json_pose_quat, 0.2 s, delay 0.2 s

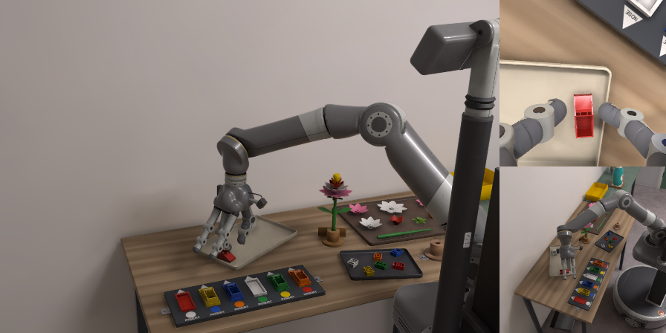R 468 510 72, -4 3 -100, -62 78 5, 33, tips 0 -29 176, 30 122 159, 0 27 178, -30 122 160. Camera -927 744 845, 91 -18 -36, -20 -98 0
{"arm": {"position": [0.468, 0.510, 0.072], "rotation": [0.015, 0.331, -0.943, -0.023], "gripper": 0.033, "thumb": [0.000, -0.029, 0.176], "index": [0.030, 0.122, 0.159], "middle": [0.000, 0.027, 0.178], "ring": [-0.030, 0.122, 0.160]}}

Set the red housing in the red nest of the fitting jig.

{"arm": {"position": [0.489, 0.534, 0.058], "rotation": [0.009, 0.371, -0.928, -0.024], "index": [0.030, 0.125, 0.156], "middle": [0.000, 0.026, 0.178], "ring": [-0.030, 0.126, 0.156]}}
